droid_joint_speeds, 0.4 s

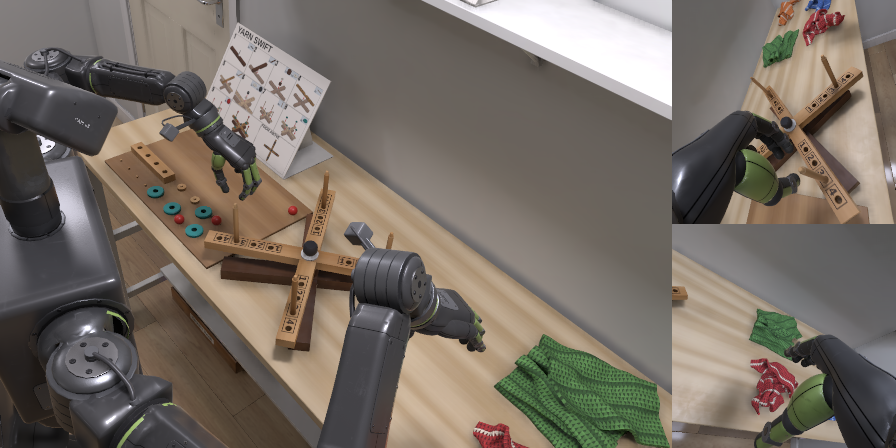R joints 84 66 -49 113 -104 97 -140, 459 -315 366, 0 0 -100, 100 0 0, 96, tips 15 -12 123, 21 106 124, 4 106 125, -13 107 122, -28 104 102. L joints 91 83 -84 130 94 -58 3, 376 246 235, 0 -2 -100, -72 70 -1, 26, tips 15 -27 124, 24 -67 125, 6 -68 125, -10 -40 66, -22 -39 59. Torso joints 438. Base. Camera 74 -659 1023, 39 63 -67, 89 -45 9

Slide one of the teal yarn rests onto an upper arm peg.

[0.00, 0.00, 0.00, 0.00, 0.00, 0.00, 0.00, 0.00, 0.000, 0.000, 0.000, 0.000, 0.000, 0.000, 0.000, 0.000, 0.000, 0.000, 0.000, 0.000, 0.000, 0.000, 0.000, 0.01, 0.00, 0.01, 0.00, 0.01, -0.02, 0.00, 0.68, 0.000, 0.020, 0.005, -0.001, -0.026, 0.008, -0.003, 0.020, -0.012, 0.000, 0.000, 0.000, 0.000, 0.000, 0.000, 0.000, 0.000, 0.000, 0.000]
